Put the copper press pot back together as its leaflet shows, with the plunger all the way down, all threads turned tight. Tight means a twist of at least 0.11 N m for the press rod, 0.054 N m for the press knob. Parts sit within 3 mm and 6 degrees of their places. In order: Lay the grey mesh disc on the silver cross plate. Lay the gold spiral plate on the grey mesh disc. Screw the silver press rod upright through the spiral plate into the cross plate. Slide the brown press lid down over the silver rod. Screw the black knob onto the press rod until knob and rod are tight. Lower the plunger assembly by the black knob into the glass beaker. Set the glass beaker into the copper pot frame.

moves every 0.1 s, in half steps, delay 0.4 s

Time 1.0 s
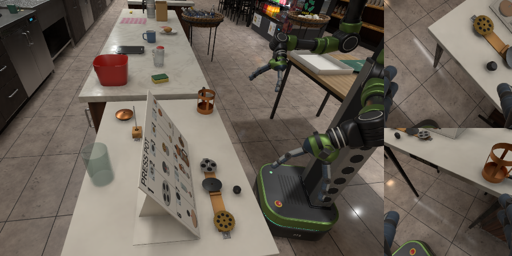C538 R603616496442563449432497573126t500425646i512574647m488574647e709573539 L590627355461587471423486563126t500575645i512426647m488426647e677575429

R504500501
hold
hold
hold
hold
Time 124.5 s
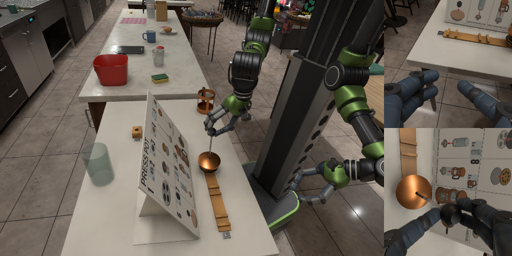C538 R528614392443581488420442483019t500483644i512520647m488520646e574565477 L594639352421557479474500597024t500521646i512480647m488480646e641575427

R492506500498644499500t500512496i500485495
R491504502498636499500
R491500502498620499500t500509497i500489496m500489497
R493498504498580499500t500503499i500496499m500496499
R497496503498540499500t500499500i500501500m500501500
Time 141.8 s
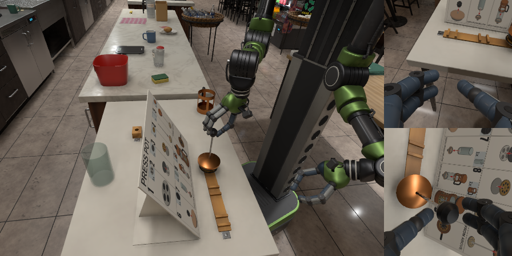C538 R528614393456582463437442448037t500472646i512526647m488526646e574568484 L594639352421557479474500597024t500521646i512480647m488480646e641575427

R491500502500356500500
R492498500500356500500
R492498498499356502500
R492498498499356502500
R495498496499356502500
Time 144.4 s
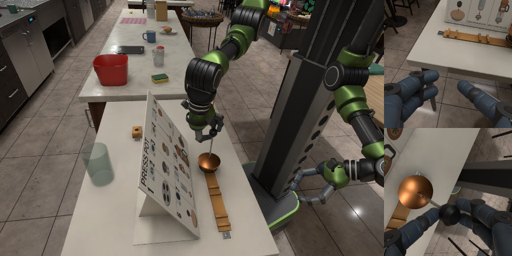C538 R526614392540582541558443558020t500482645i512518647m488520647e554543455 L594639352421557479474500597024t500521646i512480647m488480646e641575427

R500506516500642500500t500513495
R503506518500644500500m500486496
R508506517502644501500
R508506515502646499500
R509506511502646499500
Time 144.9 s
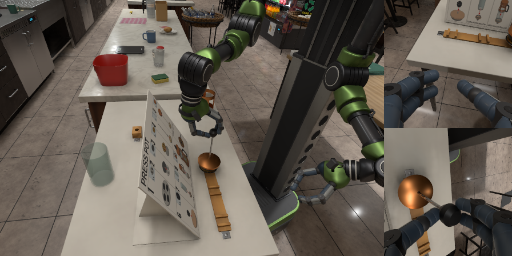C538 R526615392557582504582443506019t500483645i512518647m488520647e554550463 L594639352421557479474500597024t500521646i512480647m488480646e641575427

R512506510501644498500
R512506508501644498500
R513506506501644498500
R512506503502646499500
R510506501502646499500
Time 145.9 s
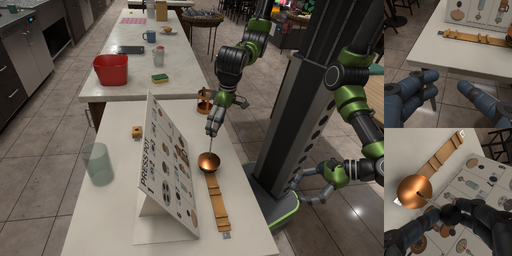C538 R528615393468582452455442432019t500483644i512518647m488520647e573569486 L594639352421557479474500597024t500521646i512480647m488480646e641575427

R502506494501646498500
R497504495500644500500
R495504496498644499500
R492504498498644499500
R492504500498644499500t500512496i500487495m500485495
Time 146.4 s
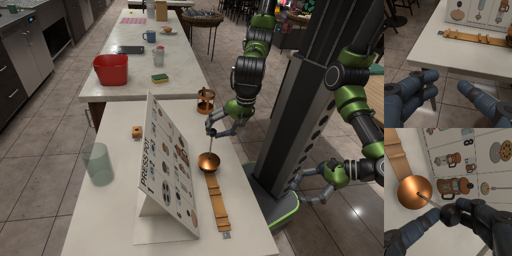C538 R528615392444582514421442520019t500483644i512518647m488521647e572561470 L594639352421557479474500597024t500521646i512480647m488480646e641575427

R491502502498636499500
R491500502498620499500t500509497i500490496m500489496
R495498505498580501500t500503499i500497499m500496499
R498496506499540502500t500500499i500501500m500501500
R503496505t500499499i500503500m500503500
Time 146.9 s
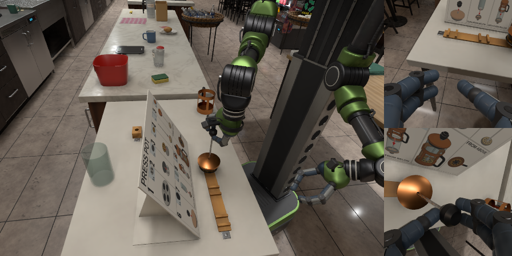C538 R527615391487582556481442579019t500483644i512518646m488520646e563546454 L594639352421557479474500597024t500521646i512480647m488480646e641575427

Rt500498500i500504500m500504500
R501496502t500496500i500504500m500504500
Rt500493501i500506500m500505500
Rt500493501m500503500
R501498504498494499500m500501500
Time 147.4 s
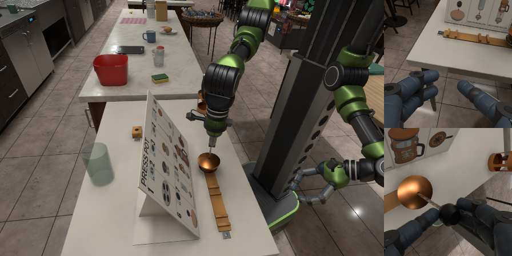C538 R527614391507582557510442581024t500480644i512521646m488523646e559543452 L594639352421557479474500597024t500521646i512480647m488480646e641575427

R505498504498460499500t500498500
R509500505500420500500
R513498506500386500500
R512498508500368500500
R512498510500360500500
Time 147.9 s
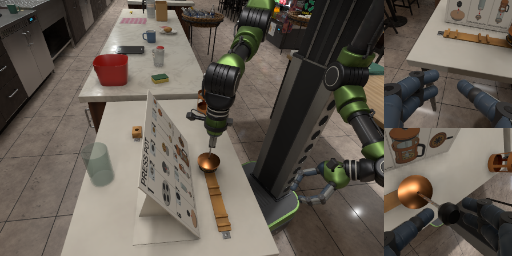C538 R527614391503582557504443582037t500473645i512526647m488527647e560544453 L594639352421557479474500597024t500521646i512480647m488480646e641575427

R509500511500358500500
R507500512502356501500
R504500514502356501500
R503500513502356501500
R501500513500358500500
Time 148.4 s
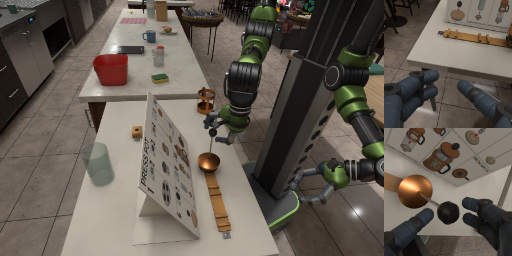C538 R528614392454582533434443549037t500473645i512527647m488527647e570557464 L594639352421557479474500597024t500521646i512480647m488480646e641575427

R497498512500358500500
R495498511502358501500
R493500510502356501500
R493500509502356501500
R492500508500356500500
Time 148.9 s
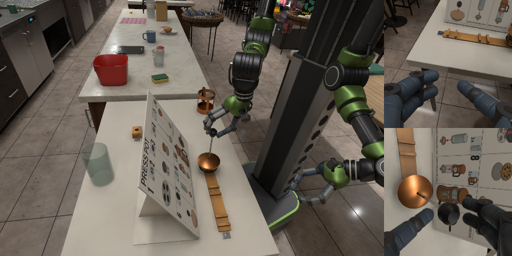C538 R528614393446582479423442471037t500473645i512527647m488527647e574566479 L594639352421557479474500597024t500521646i512480647m488480646e641575427

R491498504500356500500
R491498502500356500500
R492498500502356501500
R492500498502356501500
R493498496500356500500
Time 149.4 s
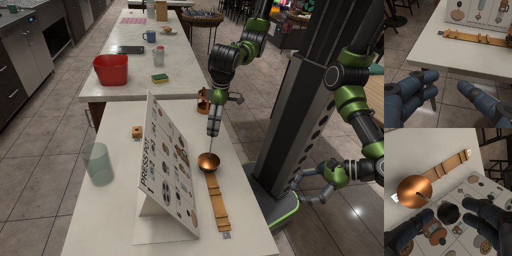C538 R527614393501582442501442418037t500473645i512527647m488527647e570568486 L594639352421557479474500597024t500521646i512480647m488480646e641575427

R495498495500356500500
R497496495499356502500
R500498494499358502500
R502498494499358502500
R504498493498366501500
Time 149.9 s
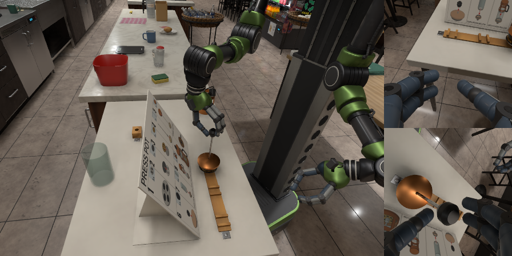C538 R526614392553582476574442465037t500473645i512527647m488527647e558558472 L594639352421557479474500597024t500521646i512480647m488480646e641575427

R504496495498382501500t500503500i500496500m500496500
R502498499498422501500t500504500i500495500m500495500
R501498502499462502500m500495500
R501498504500488500500t500504500i500495500m500495500
Rt500504500i500495500m500495500
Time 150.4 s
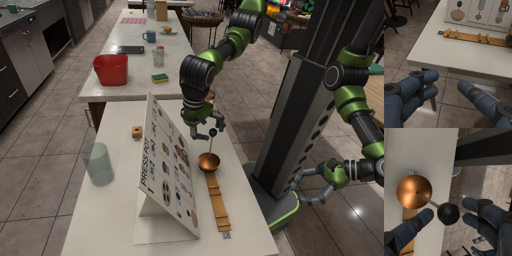C538 R526614392547582533567442547036t500473645i512526647m488526647e554544456 L594639352421557479474500597024t500521646i512480647m488480646e641575427

Rt500504500i500495500m500495500
Rt500501500i500495500m500495500
Rt500502499i500498499m500498499
Rt500507498i500495498m500494498
Rt500513495i500491496m500490496
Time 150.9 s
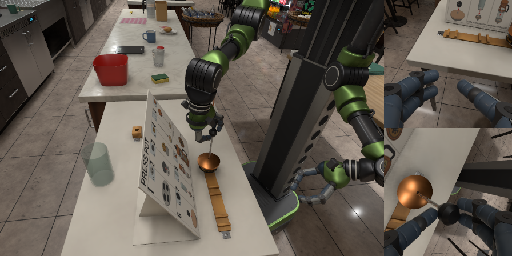C538 R526614392540582541558442558023t500478645i512519647m488519647e554542454 L594639352421557479474500597024t500521646i512480647m488480646e641575427

Rt500515495i500490496m500489496
R501502502i500489497m500488496
R501506504500506500500t500511497i500491498m500490497
R500506506500540500500t500508497i500493498m500491497
R499508510500580500500t500509497i500491497m500490497
R498508514500614500500t500511496i500490496m500488496
R498506516500634500500t500512496i500488496m500486495
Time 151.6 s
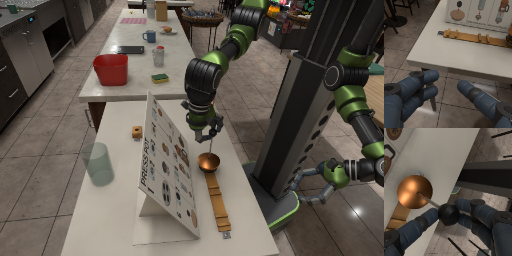C538 R526614392541582541558442558020t500481644i512518646m488518646e554542454 L594639352421557479474500597024t500521646i512480647m488480646e641575427

R501506517500642500500
R504506516500644500500
R508506517502644501500
R508506515502646501500
R511506511502646499500
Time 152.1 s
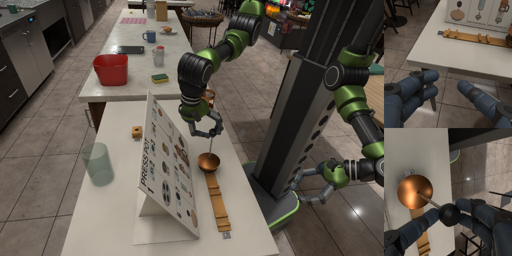C538 R526615392557582504582443506020t500481644i512518646m488519646e554550462 L594639352421557479474500597024t500521646i512480647m488480646e641575427

R512504510501644498500
R512504508501644498500
R513506506501644498500
R514506502501646498500
R513504499501646498500
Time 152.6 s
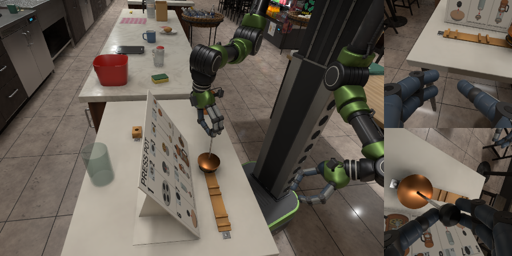C538 R527615393528582450541443429020t500481644i512518646m488519646e564564480 L594639352421557479474500597024t500521646i512480647m488480646e641575427

R511504497501644498500
R509504496501644498500
R508504494500644500500
R506504493500646500500
R504504493500646500500
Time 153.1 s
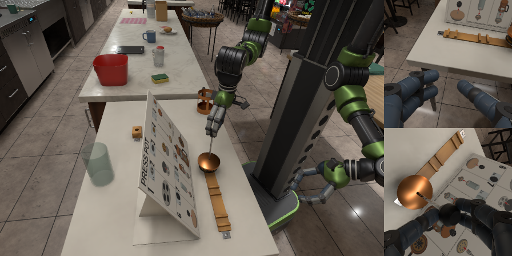C538 R528615393468582452454442432020t500481644i512518646m488519646e573569486 L594639352421557479474500597024t500521646i512480647m488480646e641575427

R500504492499644498500
R498504493498644499500
R495504495498644499500
R495504496498644499500
R492504498498644499500
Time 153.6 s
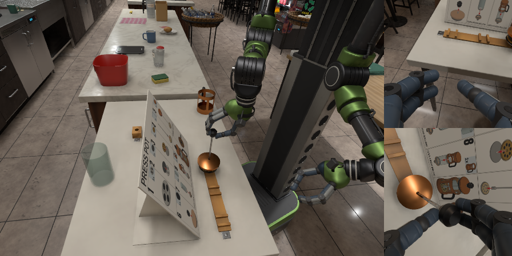C538 R528615392443582508419442511020t500481644i512518646m488519646e573563474 L594639352421557479474500597024t500521646i512480647m488480646e641575427

R491502502498636499500
R493500502498620499500t500508498i500491498m500489497
R495496505500580500500t500503499i500497499m500496499
R499494504500540500500t500499500i500501500m500501500
Rt500498500i500502500m500502500
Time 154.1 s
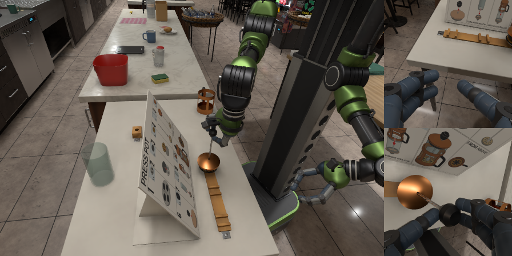C538 R527615391487582556481442580020t500481644i512518646m488519646e563546454 L594639352421557479474500597024t500521646i512480647m488480646e641575427

Rt500497500i500503500m500503500
Rt500497500i500504500m500504500
Rt500495500i500506500m500505500
Rt500496501
Rt500497501
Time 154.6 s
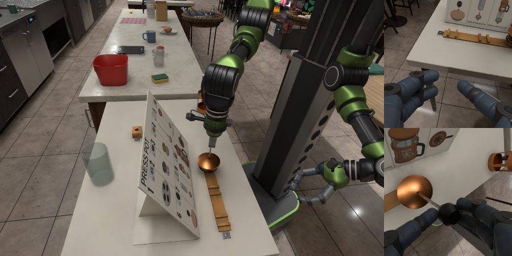C538 R527615391507582557510442581024t500479645i512520646m488521647e559542452 L594639352421557479474500597024t500521646i512480647m488480646e641575427

R501498502500494500500t500498501
R505498504500460500500
R509498505500420500500
R513500506500386500500
R512498508498368499500
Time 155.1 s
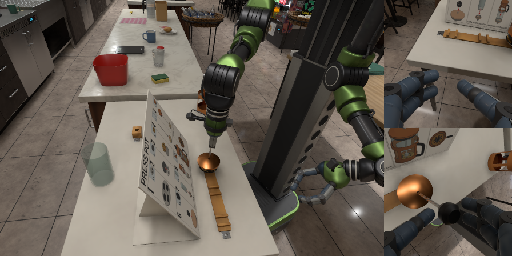C538 R527615391507582557510442581035t500474645i512526647m488526647e559542452 L594639352421557479474500597024t500521646i512480647m488480646e641575427

R512498510498360499500
R509498511500358500500
R504500514500358500500
R503500513502356501500
R503500513500356500500
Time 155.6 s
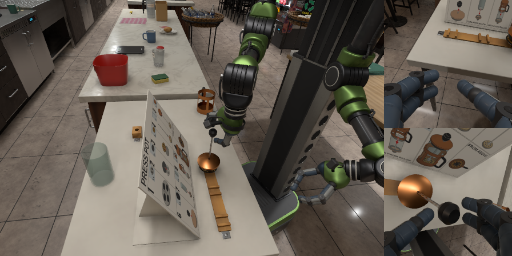C538 R528614392463582543446443562036t500473646i512526647m488526647e568554461 L594639352421557479474500597024t500521646i512480647m488480646e641575427

R501500513500356500500
R498500514500358500500
R495498511502358501500
R493498510502356501500
R492500508500356500500
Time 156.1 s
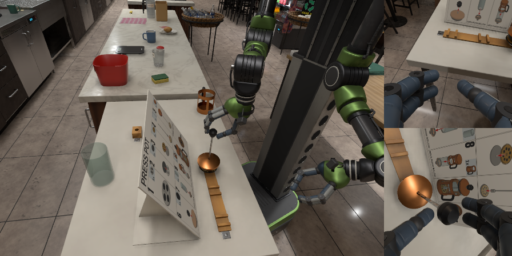C538 R528614393445582485421443480036t500473646i512526647m488526647e574566479 L594639352421557479474500597024t500521646i512480647m488480646e641575427

R492500506500356500500
R493500504500356500500
R491498502500356500500
R492498500500356500500
R492498498499356502500
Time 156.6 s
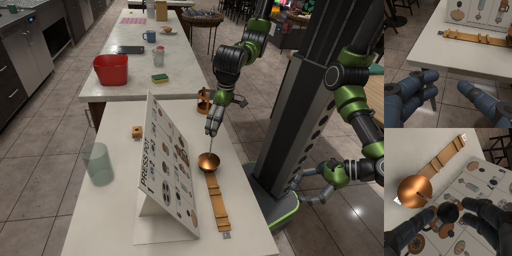C538 R527614393483582445474443422036t500473646i512526647m488526647e573569486 L594639352421557479474500597024t500521646i512480647m488480646e641575427

R495498496499356502500
R495498496499356502500
R495498495499356502500
R498498493499358502500
R502496492499358502500
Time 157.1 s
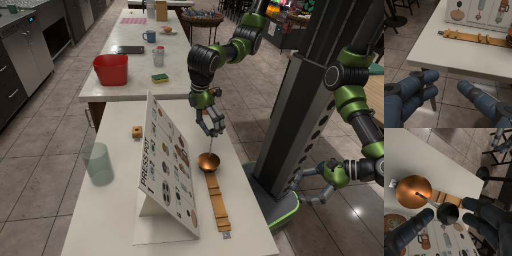C538 R527615393542582460558442443036t500473646i512526647m488526647e563563479 L594639352421557479474500597024t500521646i512480647m488480646e641575427

R504496493499366502500
R505496495499382502500t500505500i500496500m500495500
R504498499499422502500i500495500m500494500
R501498502499462502500t500505500
R499498504498488499500t500505500i500495500m500494500
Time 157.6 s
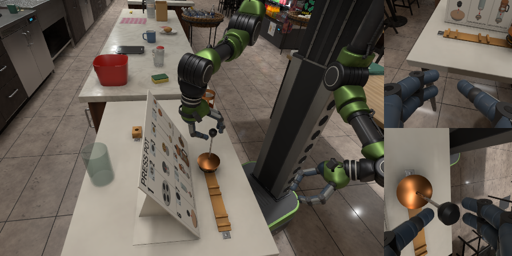C538 R526615392555582519577442527036t500473646i512526647m488526647e554549462 L594639352421557479474500597024t500521646i512480647m488480646e641575427

Rt500505500i500495500m500494500
Rt500503500i500495500m500494500
Rt500502499i500499500m500498499
Rt500507497i500496498m500494497
Rt500513495i500492497m500490496
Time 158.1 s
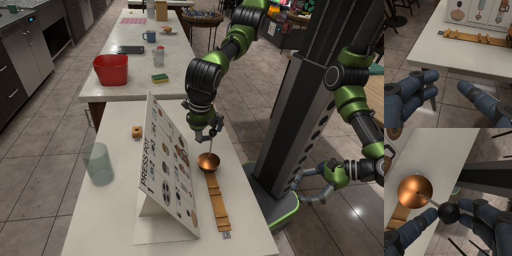C538 R526614392540582541558443558024t500479646i512520647m488520647e554543454 L594639352421557479474500597024t500521646i512480647m488480646e641575427

Rt500516494i500489496m500488496
Rm500488496
R501502504
R501506504500506500500
R500508506500540500500i500489496
R499508510500580500500
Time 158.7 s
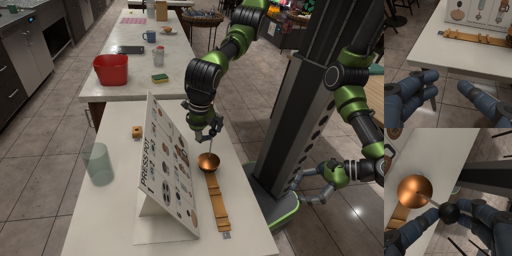C538 R526615392541582541558443558021t500481645i512519646m488518647e554543454 L594639352421557479474500597024t500521646i512480647m488480646e641575427

R498506514500616500500
R500506516500634500500
R501506519502642501500
R505506518502644501500
R508506515502644501500
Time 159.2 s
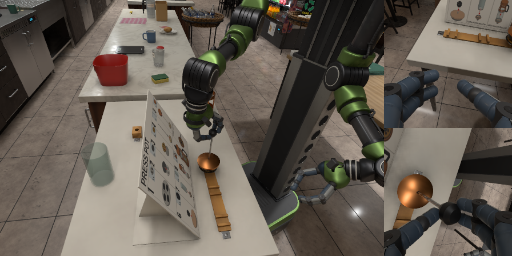C538 R526615392551582527572443538020t500482645i512520646m488519647e554547459 L594639352421557479474500597024t500521646i512480647m488480646e641575427

R511506513500644500500
R511506511501644498500
R514506510501646498500
R514506508501646498500
R515506506502644499500
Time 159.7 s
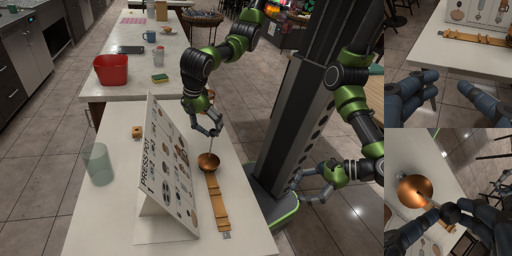C538 R526615393550582473573443462020t500482645i512520646m488519647e559559473 L594639352421557479474500597024t500521646i512480647m488480646e641575427

R514506502501644498500
R513506499501644498500
R513506497501644498500
R512506495501644498500t500512496i500487496m500486495
R508506494501646498500
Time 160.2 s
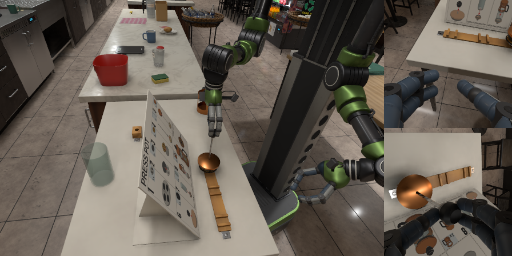C538 R527615393498582442497442418020t500482644i512520646m488519647e570568486 L594639352421557479474500597024t500521646i512480647m488480646e641575427

R506504493501646498500
R502504492501646498500
R500506492500644500500
R498506493500644500500
R495504495498644499500
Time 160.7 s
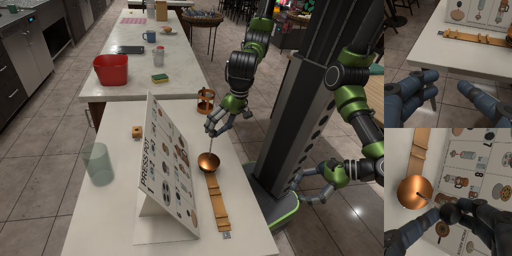C538 R528615393445582482422442475020t500482644i512520646m488519646e574565477 L594639352421557479474500597024t500521646i512480647m488480646e641575427

R495504496498646499500
R492504498498644499500
R491502502498636499500
R493500502498620499500t500509497i500490497m500489496
R495496503498582499500t500503499i500497499m500496499
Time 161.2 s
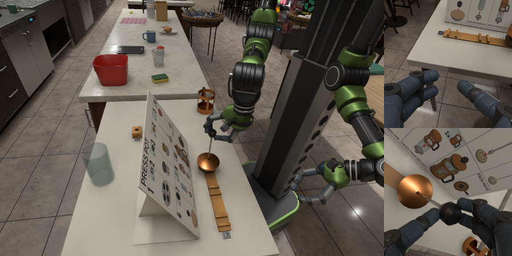C538 R528615391455581537437442551020t500482644i512520646m488519647e569555462 L594639352421557479474500597024t500521646i512480647m488480646e641575427

R499494504t500499500i500501500m500501500
Rt500498500i500502500m500502500
Rt500497500i500503500m500504500
Rt500497500i500504500m500504500
Rt500494500i500505500m500505500
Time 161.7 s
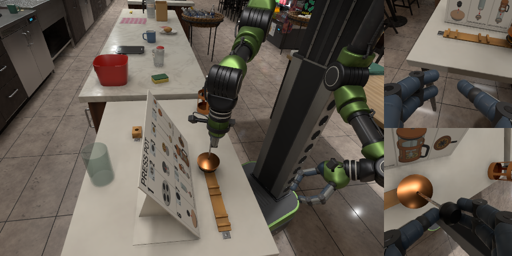C538 R527615391504582558505442581021t500481645i512520646m488519647e560542452 L594639352421557479474500597024t500521646i512480647m488480646e641575427

Ri500503500
R501498502498494501500i500502501m500503500
R503496505485468500500t500498501
R504494507471436498500
R505492512462408494500
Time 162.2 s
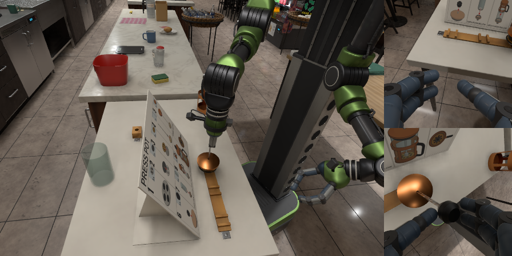C538 R527615391507582557510443581032t500475645i512525646m488525647e559543452 L594639352421557479474500597024t500521646i512480647m488480646e641575427

R506492514458388486500
R504494514457374477500
R501496511459370470500
R498498506467372462500
R497498503475378456500t500502500i500498500m500499500
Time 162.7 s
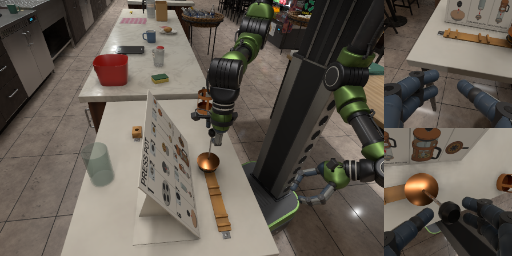C538 R527614392492589545482454587037t500472646i512527647m488527647e564553462 L594639352421557479474500597024t500521646i512480647m488480646e641575427

R497496503484408462500t500506500i500494500m500495500
R499494504490448476500
Rt500506500i500494500m500495500
Rt500506500i500494500m500495500
Rt500506500i500494500m500495500
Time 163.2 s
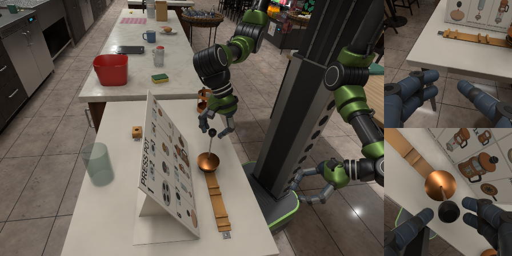C538 R527614393490599505408489538037t500473646i512526647m488527647e561558471 L594639352421557479474500597024t500521646i512480647m488480646e641575427

Rt500506500i500494500m500495500
Rt500502499i500497499m500499500
Rt500511495i500491496m500492497
Rt500519491i500484493m500485494
Rt500524488i500480491m500481492
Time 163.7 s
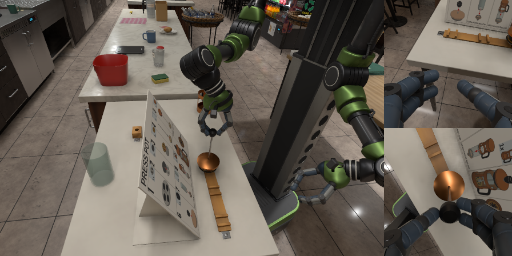C538 R528613393500600499401500516022t500481646i512519648m488520647e557556469 L594639352421557479474500597024t500521646i512480647m488480646e641575427

R501502502i500481492m500482493
R501506502
R501510502
R501512504t500522490
R501514504
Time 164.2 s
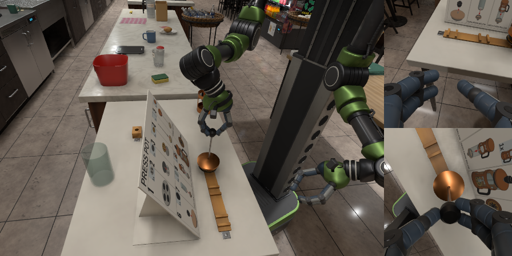C538 R527614393500600500401500516018t500483645i512517647m488519646e557555469 L594639352421557479474500597024t500521646i512480647m488480646e641575427

hold
hold
hold
R501516504501510498500
R501520504501524498500
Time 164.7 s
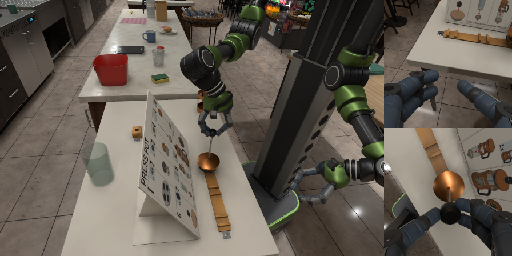C538 R527614392499600499401500516017t500483645i512517646m488518646e557555468 L594639352421557479474500597024t500521646i512480647m488480646e641575427

R500522506501536498500
R500522506500544500500
R500522506500546500500
R500524506501546498500
R500524506502546499500
R500524506502546499500
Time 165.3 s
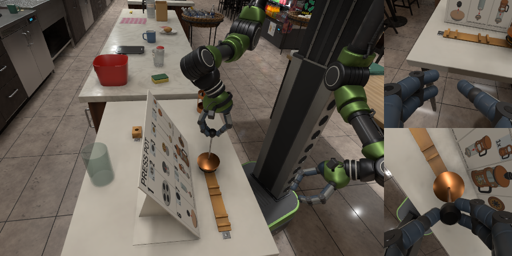C538 R527614392500600499404500528017t500483645i512517646m488518646e557556470 L594639352421557479474500597024t500521646i512480647m488480646e641575427

R500524506501540498500
R500524506501530498500
R500524508501522498500
R502526509502518499500
R499500502500496500500
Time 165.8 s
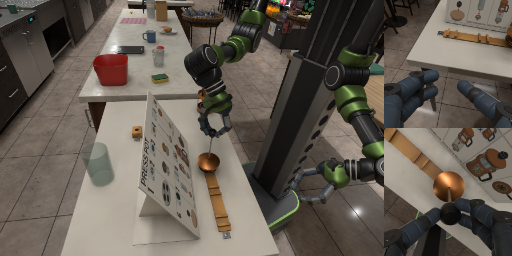C538 R527614392499600499421500561017t500484644i512517646m488519646e561561475 L594639352421557479474500597024t500521646i512480647m488480646e641575427

hold
hold
hold
hold
R503506505
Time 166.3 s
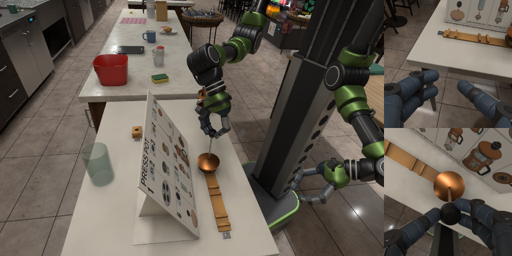C538 R527614391499600499427500568017t500484644i512517646m488519646e561561476 L594639352421557479474500597024t500521646i512480647m488480646e641575427

R501512504
R501520502
R501522504
R501524504501502498500
R501522504501508498500
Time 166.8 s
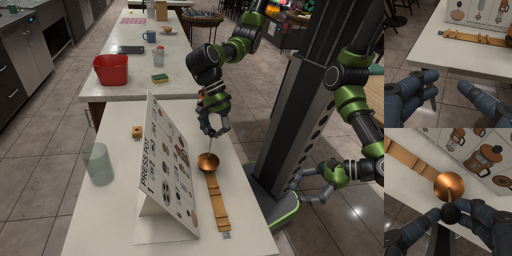C538 R527614391499600499426500567017t500484644i512517646m488519646e561561476 L594639352421557479474500597024t500521646i512480647m488480646e641575427

R499522504501512498500
R499522504500516500500
R501522504502516501500
R502524507502518499500
R500524506501516498500
